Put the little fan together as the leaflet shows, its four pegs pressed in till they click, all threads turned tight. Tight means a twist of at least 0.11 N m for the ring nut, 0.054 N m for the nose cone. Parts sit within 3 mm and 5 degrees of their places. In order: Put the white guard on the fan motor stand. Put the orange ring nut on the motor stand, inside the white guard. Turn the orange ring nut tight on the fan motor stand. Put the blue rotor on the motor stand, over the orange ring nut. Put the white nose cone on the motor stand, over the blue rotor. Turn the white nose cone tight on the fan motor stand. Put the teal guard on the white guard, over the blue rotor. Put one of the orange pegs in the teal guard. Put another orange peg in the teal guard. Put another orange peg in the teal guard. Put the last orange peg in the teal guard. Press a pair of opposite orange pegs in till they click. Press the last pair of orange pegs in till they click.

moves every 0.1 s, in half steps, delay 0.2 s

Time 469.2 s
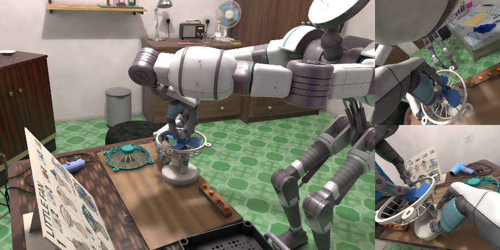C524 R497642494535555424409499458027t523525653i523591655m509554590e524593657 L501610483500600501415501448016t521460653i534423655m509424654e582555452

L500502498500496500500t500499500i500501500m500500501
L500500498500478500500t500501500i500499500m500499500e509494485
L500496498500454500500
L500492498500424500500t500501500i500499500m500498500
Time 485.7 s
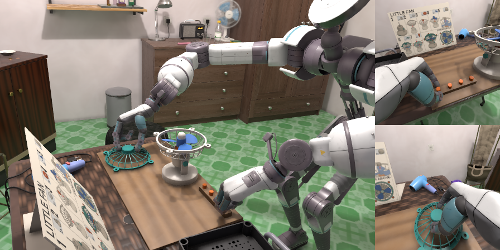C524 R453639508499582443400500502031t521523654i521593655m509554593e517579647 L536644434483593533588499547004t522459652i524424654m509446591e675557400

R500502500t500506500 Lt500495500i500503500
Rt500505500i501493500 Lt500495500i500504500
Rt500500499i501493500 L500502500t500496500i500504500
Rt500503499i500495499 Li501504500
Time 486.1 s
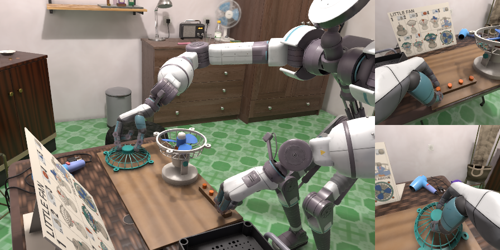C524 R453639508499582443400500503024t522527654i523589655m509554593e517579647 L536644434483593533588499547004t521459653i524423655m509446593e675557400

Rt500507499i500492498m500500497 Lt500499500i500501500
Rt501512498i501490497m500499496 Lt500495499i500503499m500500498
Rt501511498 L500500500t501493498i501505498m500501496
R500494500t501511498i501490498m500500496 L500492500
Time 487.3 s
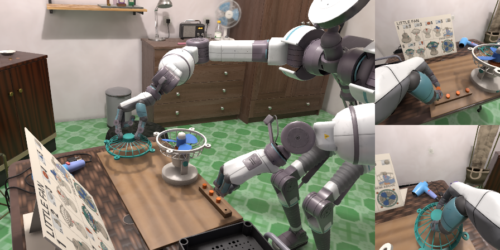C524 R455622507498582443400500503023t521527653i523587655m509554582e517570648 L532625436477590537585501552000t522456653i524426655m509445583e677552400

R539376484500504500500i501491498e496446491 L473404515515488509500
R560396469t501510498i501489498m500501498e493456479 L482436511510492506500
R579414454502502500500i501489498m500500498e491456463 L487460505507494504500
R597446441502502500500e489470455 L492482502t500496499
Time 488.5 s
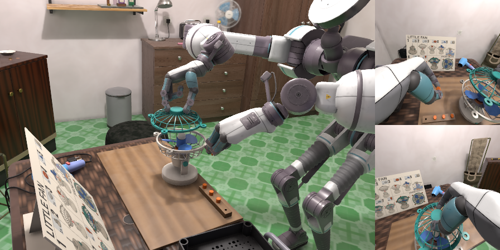C524 R500592484493582443401500512023t521528653i522587655m509555579e512557624 L525600440465582545579500561000t521456653i524426655m509445583e676547401

R502528500e500508498
R500512500e500498502
Re500498502
hold
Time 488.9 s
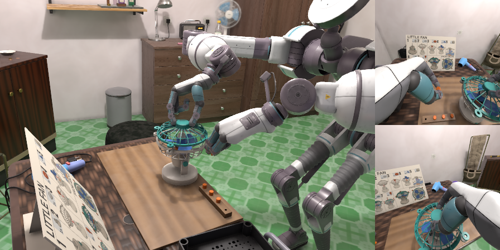C524 R502600483493582443401500512023t521528653i522587655m509555579e512560624 L524600440465582545579500561000t521456653i524426655m509445583e676547401

hold
R498500500
hold
hold
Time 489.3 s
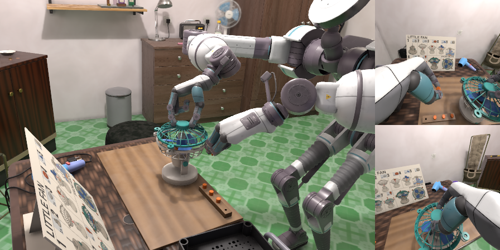C524 R502601483493582443401500512023t521528653i522587655m509555579e512560624 L525600440465582545579500561000t521456653i524426655m509445583e676547401

hold
R500502500
R498504500499502502500
R498508500
R498512500
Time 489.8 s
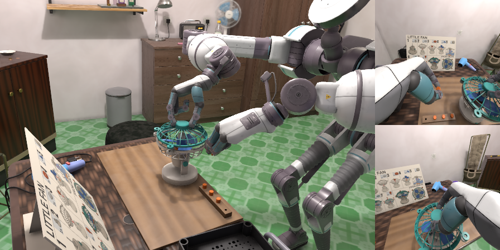C524 R502601483493582443401500513023t521528653i522587655m509555579e512561624 L525600440465582545579500561000t521456653i524426655m509445583e676547401

R500512498
R500510500
R500506500
R500504500
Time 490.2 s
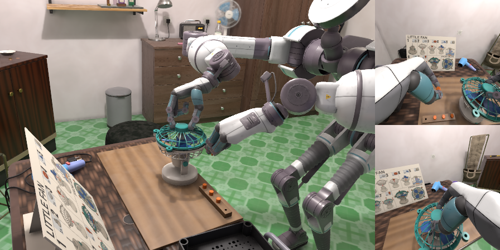C524 R501603483492582443401499513023t521528653i522587655m509555579e512562624 L525600440465582545579500561000t521456653i524426655m509445583e676547401

R500502500
hold
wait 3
Rt501505499i501495499 Lt501493498i501507498
Rt499500500i500499500 Lt501492498i501508498m500500498
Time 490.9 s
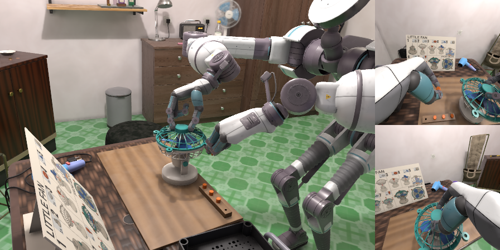C524 R501604483492581443401499513023t521528653i522587655m509555579e512563624 L525600440465582545579500561000t522456653i524426654m509445583e676547401

R500498500t500499500i500501500 Lm500500497
R500496500 L498500500m500500497
R501488504t500499500i500501500 L490498511498496499500m500499497
R498476509500498502500i500501500 L481496523495490495500
R488466517503482512500t500495500i499505500m500500501e505478538 L462494548494482491500t501491498i501508498e429472513
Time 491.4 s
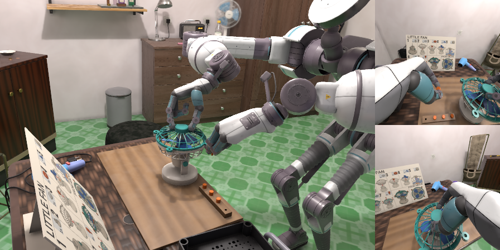C524 R502603483492582443401499513026t521526653i522588655m509555579e512562624 L524600441465583544578500562000t522456653i524426655m509445580e675547401

R471464524504464524500t500492500i499508500m500499506e510476567 L443490570493476489500e398462521
R451476528506450532500t500492500i499509499m500500507e516488589 L427488590491474490500e366456535
R435492530504444534500t500496500i500505499m500500507e519502594 L419488596489476490500t502490497i502511497e354456544
R423506529505442536500m500500507e522506591 L417490599489476490500t502489496i502512496e351456557
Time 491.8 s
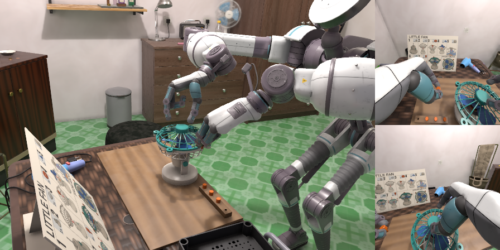C524 R496596487492582444401485492036t521519653i521596655m509555584e513559635 L514599453465586536568498573000t522455653i524426655m509444579e656540404

R417512531503440536500m500499506e522504583 L417492599492476492500t502488496i502513496e353460565
R417520533503440536500m500500505e521498569 L417496599492476494500t501487495i502514495e354466577
R422524534503442536500e516484550 L422504595492476494500t502483494i503517494e362474583
R437524528501454529500m500500501e511474528 L442508574493482496500e394484571
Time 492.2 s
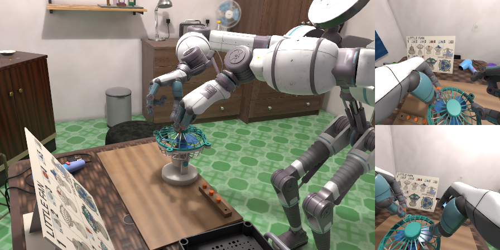C524 R481599492495583444420464453038t521518653i521598654m509554592e517558650 L497597472465590525555498583000t522455653i524427655m509444579e627532417

R456520521499466521500e507468513 L463510550495488497500e428494553
R469518516499474515500e504462501 L475510531496490499500e452496539
R472516513499476515500 L477508530498490499500t501488496i501511496e454498538
R468516514499478515500 L475508531496492499500t501493498i501507498m500500499e458496537
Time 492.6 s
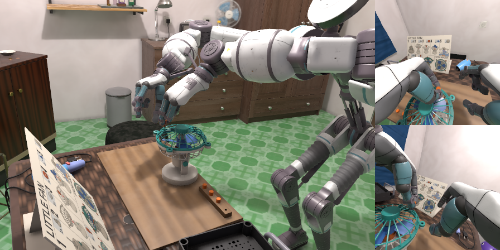C524 R470604497497583444444452432038t521518653i521598654m509554593e519552654 L487600484465592517545501589000t522455653i524427655m509444579e609530429

R465518517501478514500 L478510528498494499500i501507498
R465520519501478514500 L486514520498494500500
R465518519502478516500 L491514513
R467522518504476516500e496466451 L491514513498496500500
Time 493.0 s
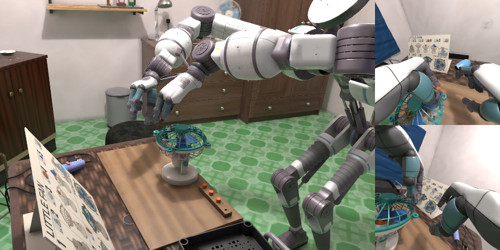C524 R464607500497582443459447426038t521518653i521598654m509554593e520533646 L483601489465593514541501591000t522456653i524426655m509444578e602530435

R465524519504472516500e492492459 L489514513
R459534525503468520500e486522468 L492516508
R455538527501466520500e483540471 L496516501500498500500
R464532521502472516500e484542477
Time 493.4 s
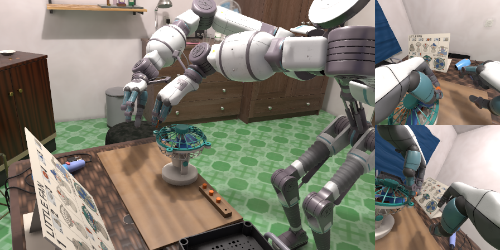C524 R457612505498582443481444419038t521518653i521598654m509554593e518530638 L481604491465593513540502592000t522456653i524426655m509444578e599532438

R478518512502482510500
R493506504
L502498501
L502500501
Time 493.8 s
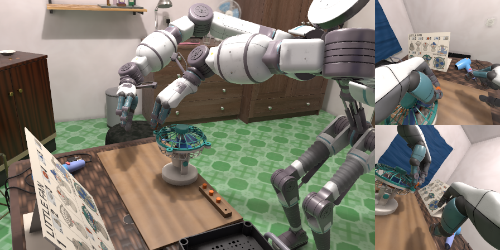C524 R452617508499583444498444417038t521518653i521598654m509554593e516536634 L481605491465593513539502592000t522456653i524426655m509444578e598532438

hold
hold
R498500500
hold
